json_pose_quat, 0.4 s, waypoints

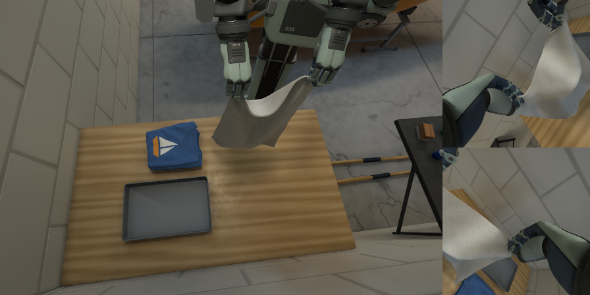R 548 -196 563, 0 0 -100, 95 30 0, 0, tips 13 38 102, 18 43 104, 3 47 105, -10 42 102. L 479 -25 561, -1 -1 -100, -100 -2 1, 0, tips 12 -38 102, 18 -49 104, 3 -50 104, -11 -47 102. Base. Camera 855 -200 982, -35 -3 -94, -16 99 3
{"right": {"position": [0.548, -0.196, 0.563], "rotation": [0.003, 0.592, 0.806, 0.000], "gripper": 0.000, "thumb": [0.013, 0.038, 0.102], "index": [0.018, 0.043, 0.104], "middle": [0.003, 0.047, 0.105], "ring": [-0.010, 0.042, 0.102]}, "left": {"position": [0.479, -0.025, 0.561], "rotation": [0.004, 0.714, -0.700, 0.001], "gripper": 0.000, "thumb": [0.012, -0.038, 0.102], "index": [0.018, -0.049, 0.104], "middle": [0.003, -0.050, 0.104], "ring": [-0.011, -0.047, 0.102]}, "base": [0.000, 0.000, 0.000]}

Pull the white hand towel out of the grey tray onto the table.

{"right": {"position": [0.549, -0.197, 0.562], "rotation": [-0.003, 0.593, 0.805, -0.001], "thumb": [0.014, 0.047, 0.098], "index": [0.017, 0.038, 0.102], "middle": [0.004, 0.043, 0.103]}, "left": {"position": [0.480, -0.025, 0.561], "thumb": [0.014, -0.046, 0.099], "index": [0.017, -0.041, 0.101], "middle": [0.003, -0.048, 0.104]}}
